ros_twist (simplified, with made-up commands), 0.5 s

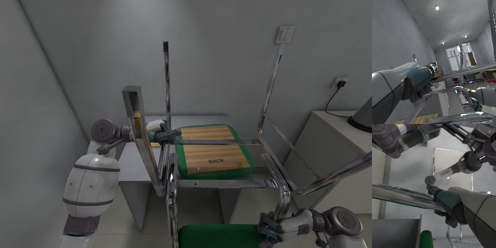R 510 -259 784, 61 70 -37, -61 71 35, 0, tips 85 118 98, 32 60 96, 7 51 70. L 620 30 1012, -20 -76 -62, -26 65 -71, 0, tips 71 -123 96, 32 -57 70, 7 -56 69. Base. Head 0 35. Camera 230 -1 1400, 81 0 -58, 0 -100 0

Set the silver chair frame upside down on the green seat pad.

right_twist: {linear: {x: 0.000, y: 0.000, z: 0.000}, angular: {x: 0.00, y: 0.00, z: 0.00}}
right_gripper: {position: 0.000}
right_thumb: {thumb_x: 0.000, thumb_y: 0.000, thumb_z: 0.000}
right_index: {index_x: 0.000, index_y: 0.000, index_z: 0.000}
right_middle: {middle_x: 0.000, middle_y: 0.000, middle_z: 0.000}
left_twist: {linear: {x: 0.000, y: 0.000, z: 0.000}, angular: {x: 0.00, y: 0.00, z: 0.00}}
left_gripper: {position: 0.000}
left_thumb: {thumb_x: 0.000, thumb_y: 0.000, thumb_z: 0.000}
left_index: {index_x: 0.000, index_y: 0.000, index_z: 0.000}
left_middle: {middle_x: 0.000, middle_y: 0.000, middle_z: 0.000}
cmd_vel: {linear: {x: 0.259, y: -0.028}, angular: {z: -0.004}}
head: {pan: 0.00, tilt: 0.00}
